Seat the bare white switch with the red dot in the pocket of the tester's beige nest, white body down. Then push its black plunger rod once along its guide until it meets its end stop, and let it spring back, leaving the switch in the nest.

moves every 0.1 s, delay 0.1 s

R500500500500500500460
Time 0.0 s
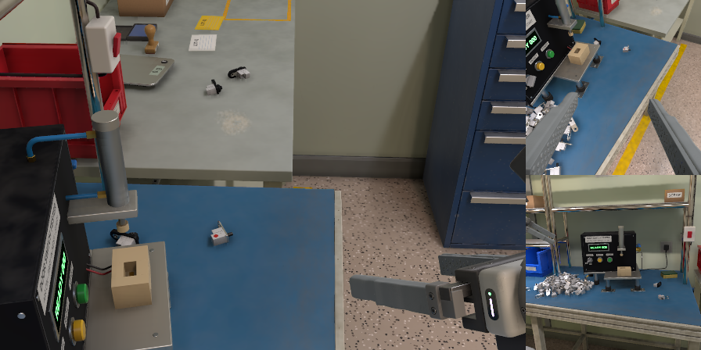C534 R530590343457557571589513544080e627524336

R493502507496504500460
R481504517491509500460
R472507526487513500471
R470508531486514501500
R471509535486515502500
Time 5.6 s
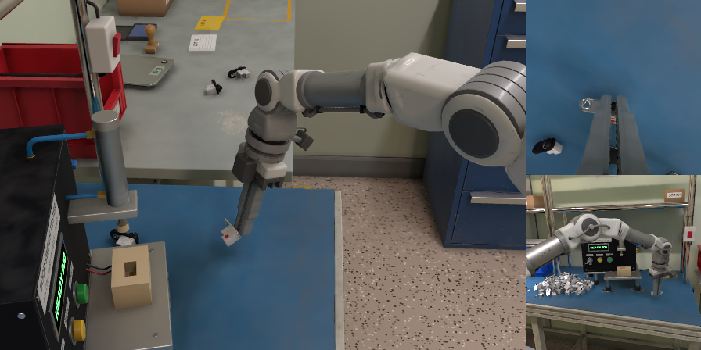C534 R492662445478597495557508418005e561576388

R511499485508491484500
R510499484508491484500
R510498485508491485500
R511499485507491484500
R511500485508491484500
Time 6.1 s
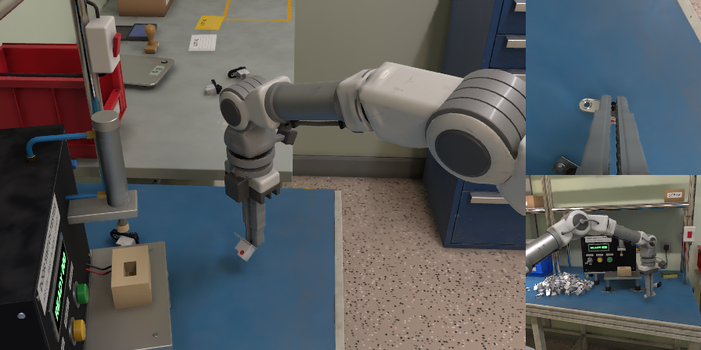C534 R498661438505600507570501429005e554574377

R510500485508492484500
R511499485508492485500
R511499485507491485500
R511499485507491485500
R510500484508491484500
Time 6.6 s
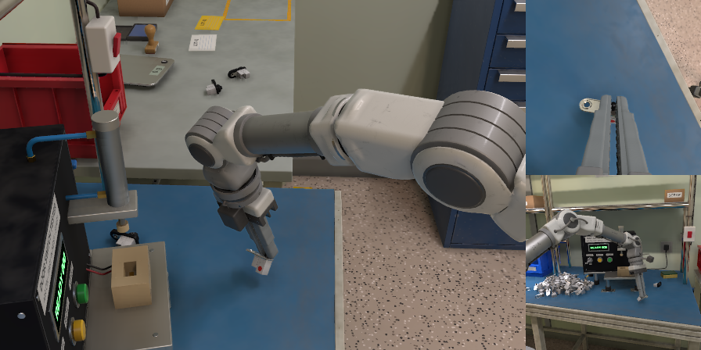C534 R503661430529593523579490440005e548574365

R510500484508492484500
R510499485508492484500
R511499486507491484500e489508471
R511499485507491484500e490508470
R511501484508491484500
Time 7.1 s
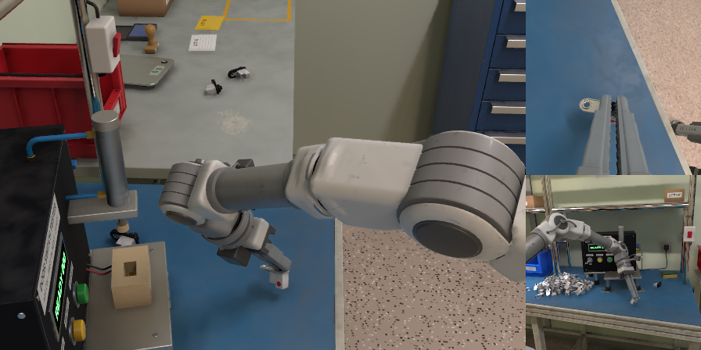C534 R509660423548578541583475450005e542576352

R510502485508492485500
R510506485508492485500
R511509485508492485500
R509509488506493488500
R504507494
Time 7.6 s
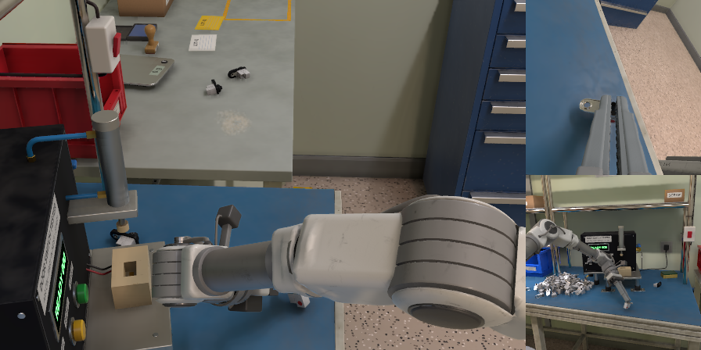C534 R514663415558557559581460458005e538582338

R501504499
hold
R500501500500500500500
hold
hold
R500501500500500500517
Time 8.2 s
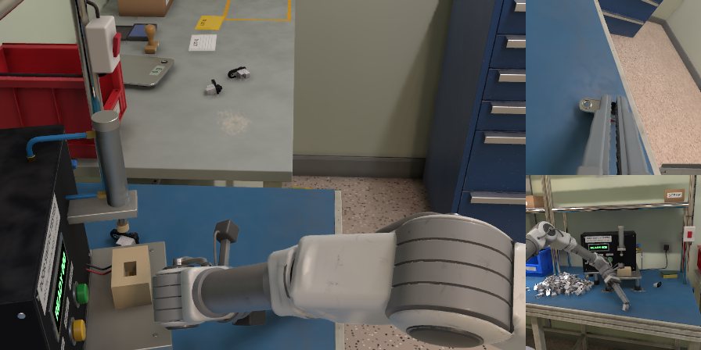C534 R515664414559554560581458459005e537584335

hold
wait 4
R500501500
hold
R500501500496502502500
R500501499491505505500
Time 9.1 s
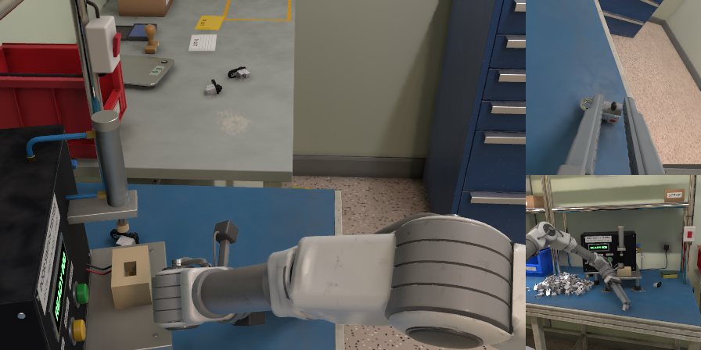C534 R515664414559554561581458459022e537585335

R500501500487508508500
R500501500485509509500
R500500500485509509500
R500500499485508508500
R500500499485508508500
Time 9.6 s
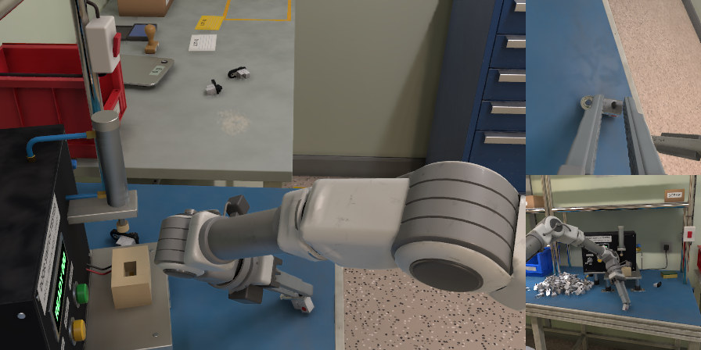C534 R514665414557572540581459457022e540579346

R500500499485509509500
R500499499485509509500
R499500499486509509500
R499500500486509509500
R500500500485509509500
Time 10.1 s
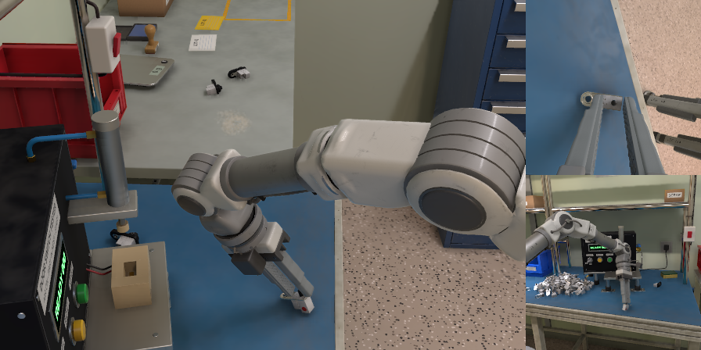C534 R514665413549586511580460456022e545574360

R500500499485508509500
R500501499485508509500
R499500499485509509500
R500501500485509508500e511505523
R500500499485509508500
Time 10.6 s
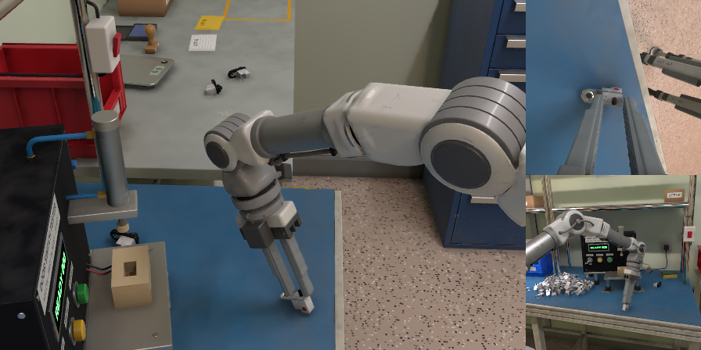C534 R514665413535592481580460454022e552574373

R500500499485508509500
R499500500486509509500
R499501499485509509500
R499501499485509509500
R500500500485509509500
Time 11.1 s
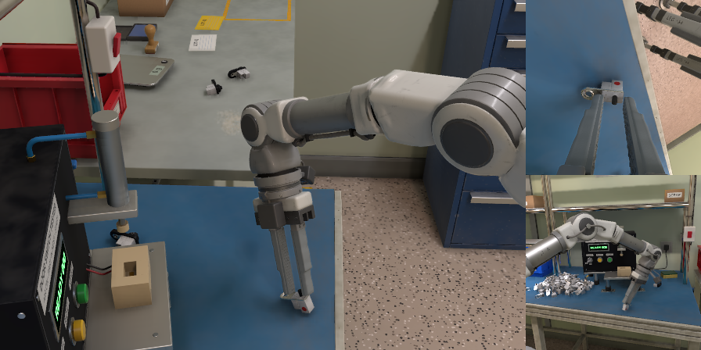C534 R514665413516587454578460452022e558577385

R500499499486508509500
R500500499485508509500
R500501499485509509500
R499501500485509509500
R500500500488507507500
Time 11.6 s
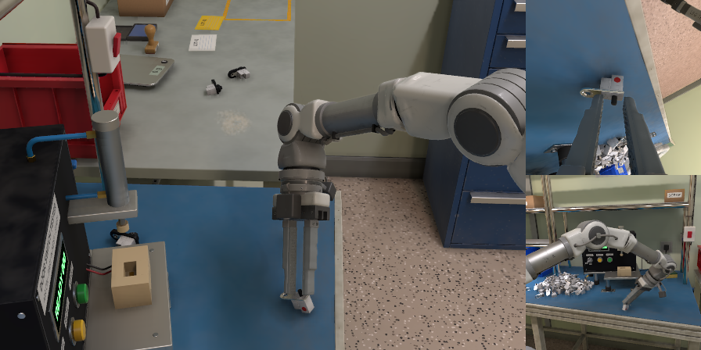C534 R514665412495573432577459451022e566582396

hold
hold
hold
hold
R500500498
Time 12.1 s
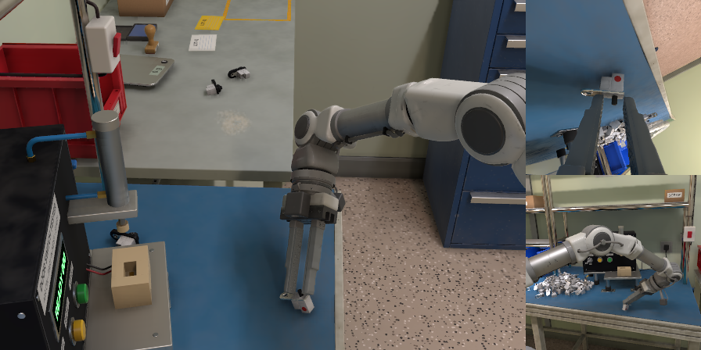C534 R514665413486564425577459451022e569585400

R500500497499499499500
hold
hold
hold
R500500500500500500478
hold
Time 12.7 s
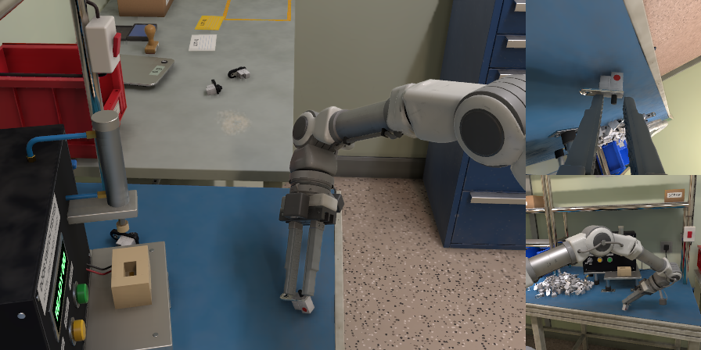C534 R514664412488564424577458452022e568585400

hold
hold
R499498500
R495485498501502501500
R489470497502505502500
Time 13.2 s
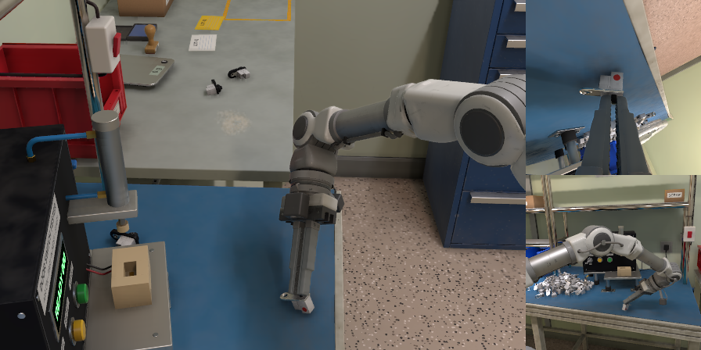C534 R514664412487564424577458452005e568585400

R481462495503509504500e505466485
R474464494504513506500e506464483
R469470493504515508500e508465482
R467475493504517509500e509467482
R466480493504517509500
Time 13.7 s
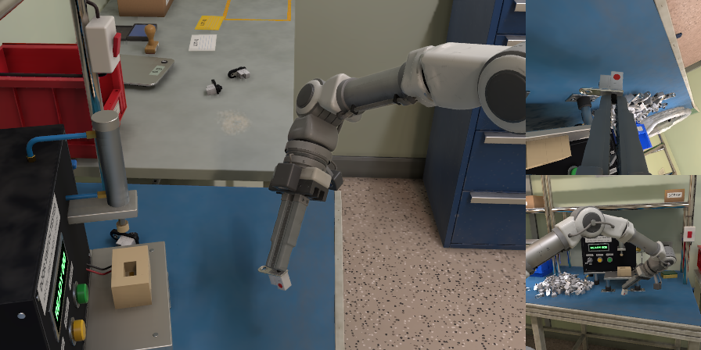C534 R503648409470566431570467437005e571569393

R466480492505517509500
R466480493505517509500
R466481493505518509500
R466482493505518509500
R465481492505517509500
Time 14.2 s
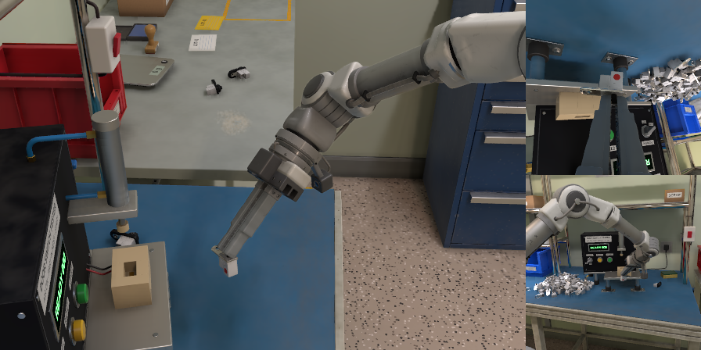C534 R486638405441563450552482416005e575556384

R464483492505517509500
R462486492505517509500
R462490492505517509500
R463493492505516508500e494496487
R476496495503511505500
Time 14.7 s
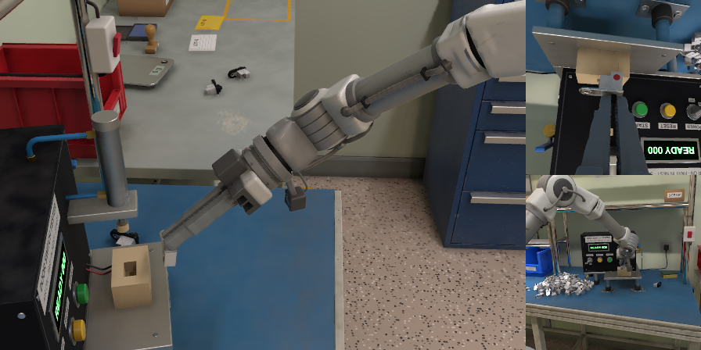C534 R467631401420556476527496404005e577548376

R490499498
hold
R500500500500500500500
hold
R497501499
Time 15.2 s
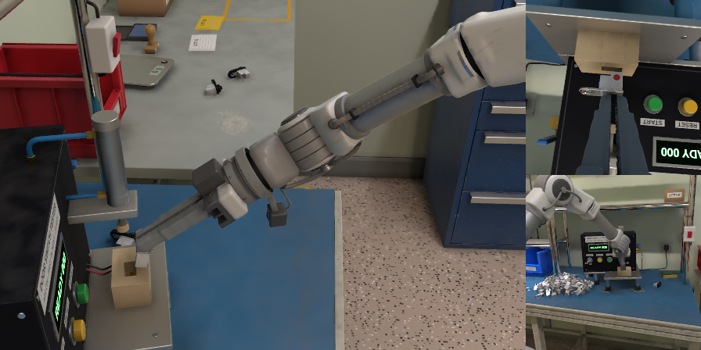C534 R461630400416553486517500401005e575548373

R491503499500499500500
R488504499
R490506499
R494506499
R498506499
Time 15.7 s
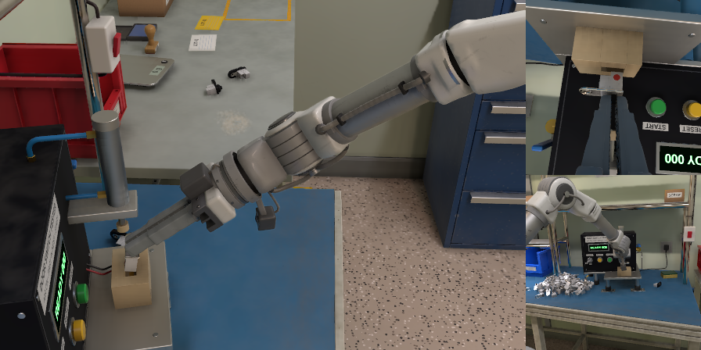C534 R457632399416553485518500402005e573550374

R501504499500500499500
R503503499500500497500
R501502499501500493500
R498503498502500488500
R497505498502500485500
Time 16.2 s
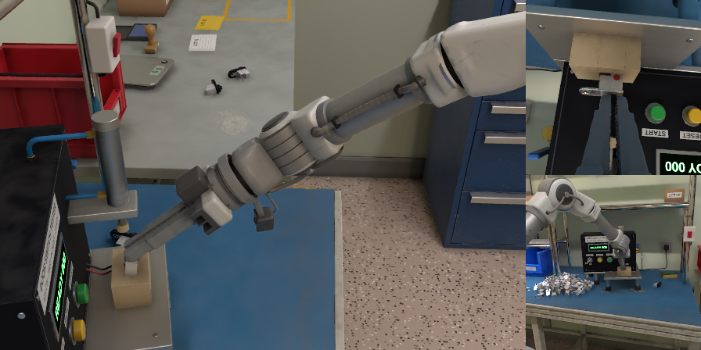C534 R457633399420558485518500402005e571551373

R497507498502500487500
R497509498501500491500
R498510498
R498509499500500499500
R499508499
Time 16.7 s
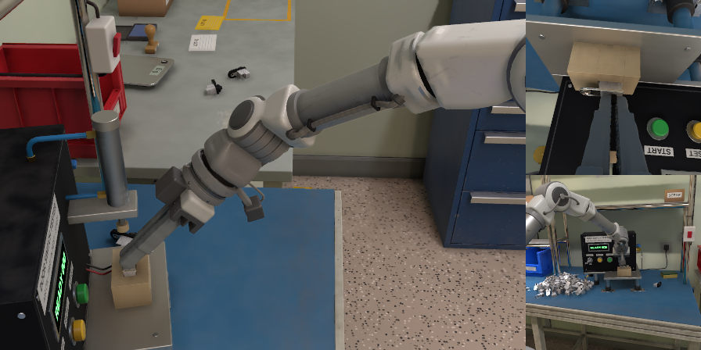C534 R456637398430571488517500402005e565553366

R499506499
hold
hold
R500501499500500500510
R500501499500500500507
hold
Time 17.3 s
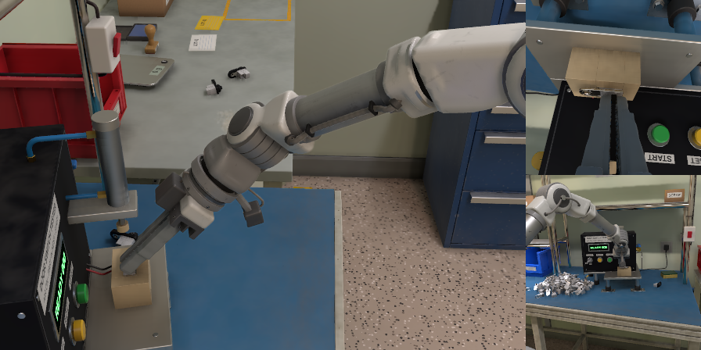C534 R455639398430571488517500402006e564553366

hold
R500500501
R500497501500499500500
R500493501500498500500
R500491501
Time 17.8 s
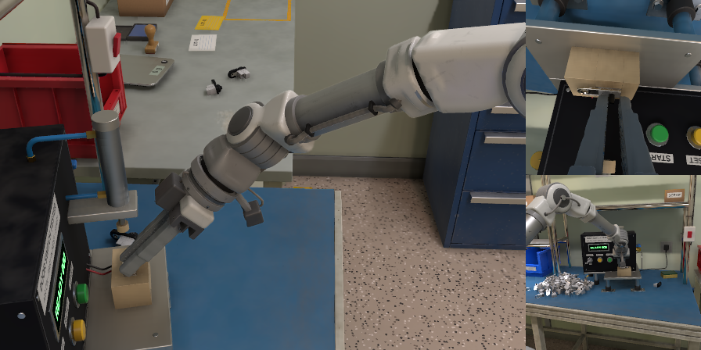C534 R455638398430571487518500402012e564553366

R500491502
R499494503
R498497505
R499501506
R499504505
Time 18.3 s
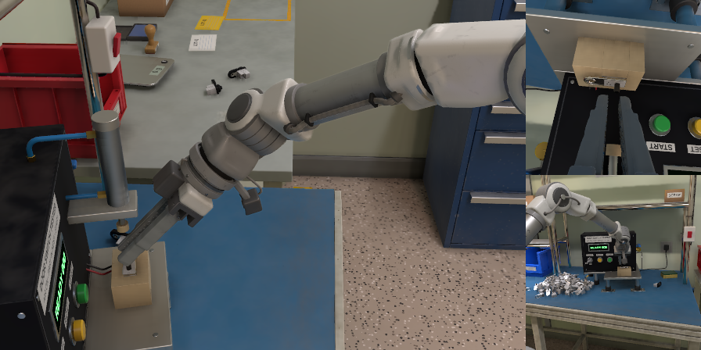C534 R455635400431571486519500402012e564553366

R500505503
R500507501
R500508500
R500508500
R500505500
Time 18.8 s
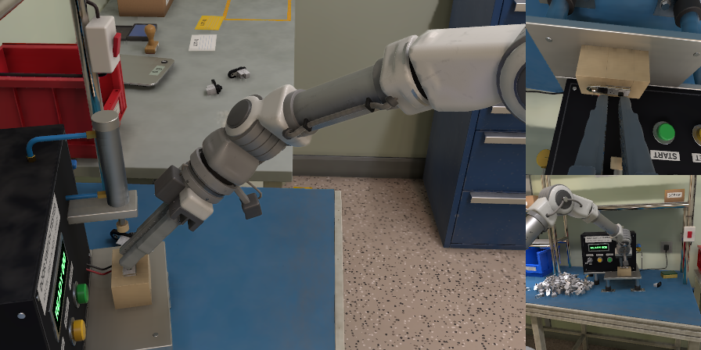C534 R455638401430570487519500402012e564555368

hold
hold
R502504501
R503502501
R505500501
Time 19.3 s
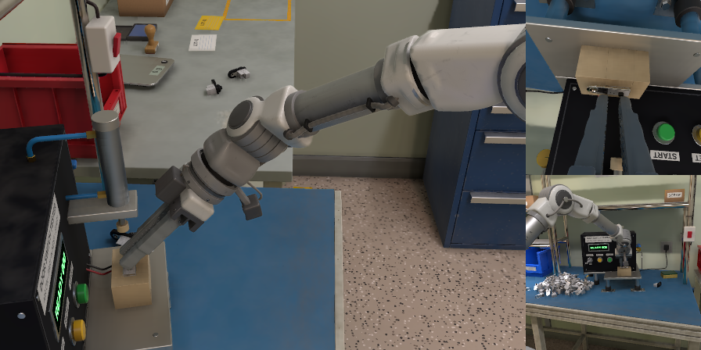C534 R455638401430570486519500402012e564555368

R507496500500500498500
R509491497501500496500
R507485494501500495500
R505489495501500496500
hold
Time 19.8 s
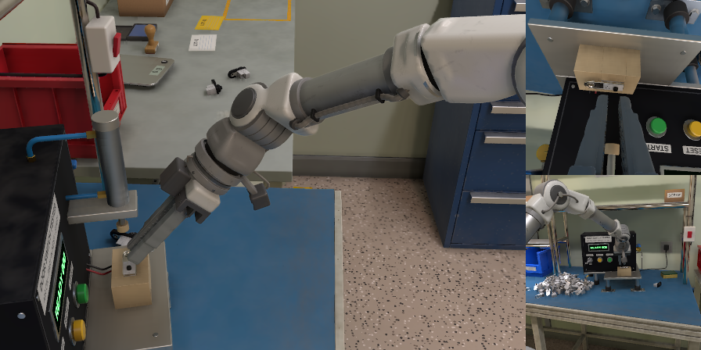C534 R458634399434574487519500402012e565552365

hold
hold
hold
R495507498500500503500
R490514497499500505500
R491515497499500504500
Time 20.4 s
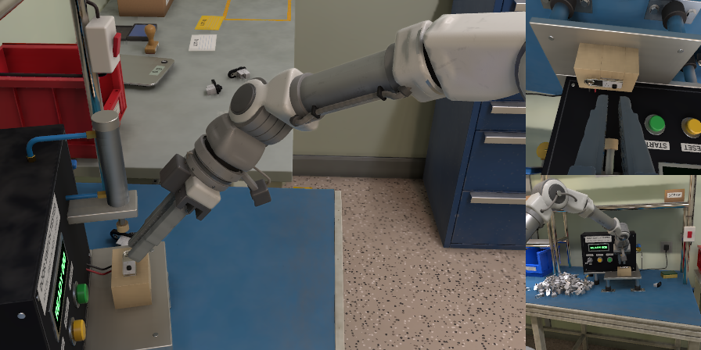C534 R458634399433573487519500402012e565551365

R494510497
R498504496
R500503497
hold
R501498501
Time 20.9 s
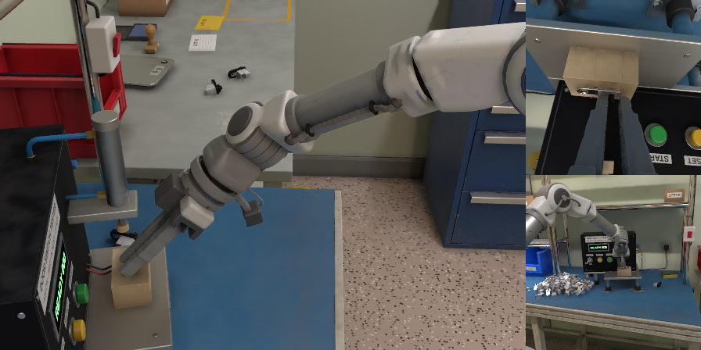C534 R456639398431571487519500402012e564553367

R506490503500500497500
R511482504501500495500
R510484503501500496500
hold
R500500501500500499500
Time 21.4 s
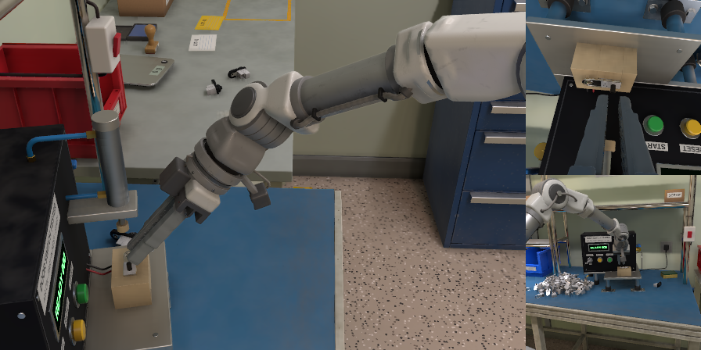C534 R459633399434574488519500402012e566551364

hold
hold
hold
R510490502500500496540
R519479503501500492540
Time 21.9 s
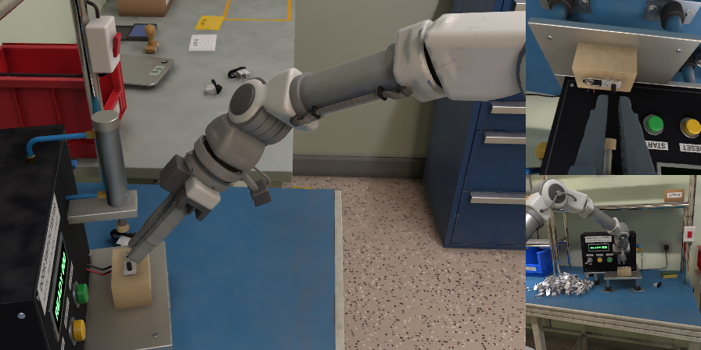C534 R459633399435575487519500402012e566551364

R524469504502500489540e506486481
R523471503502500488500e503490482
R514481502502500492500e502495490
Re501499497
R500500500
